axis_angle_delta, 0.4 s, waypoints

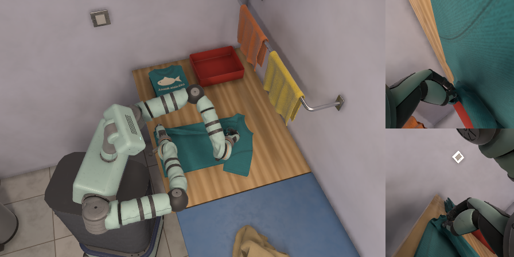R 215 312 837, -26 50 -83, -30 77 56, 0, tips 15 37 103, 18 49 105, 8 48 105. L 564 363 852, -41 81 -42, -91 -40 12, 0, tips 16 -40 102, 19 -50 106, 4 -40 103. Base. Camera 562 -625 2265, -10 57 -82, 98 18 0

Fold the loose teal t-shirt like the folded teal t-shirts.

right position: 0.0 0.0 0.0; rotation: -0.71 -0.70 0.01 0.7; gripper: 0.0; thumb: 0.4 3.4 -2.3; index: -0.2 -2.7 -1.6; middle: -0.3 -1.4 -0.7
left position: 0.7 -1.5 -0.4; rotation: -0.88 -0.47 0.01 4.1; thumb: 0.3 -3.3 -2.4; index: -0.4 3.1 -1.7; middle: 0.1 0.7 -0.5
base: 0.0 0.0 0.0
